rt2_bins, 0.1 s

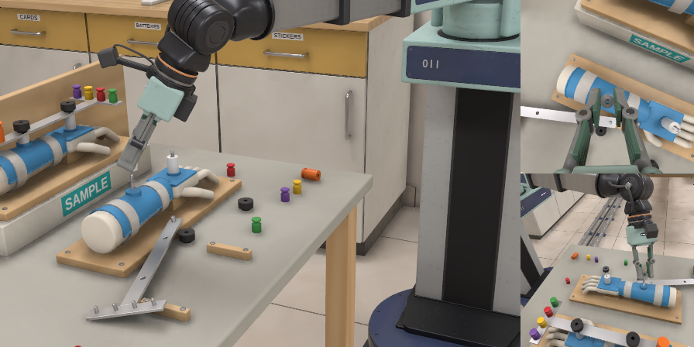R 784 -358 118, 21 -46 -86, -91 -43 0, 17. Camera 1678 291 516, -84 -41 -37, -43 90 -2

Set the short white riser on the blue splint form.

0 128 128 126 128 128 128 255
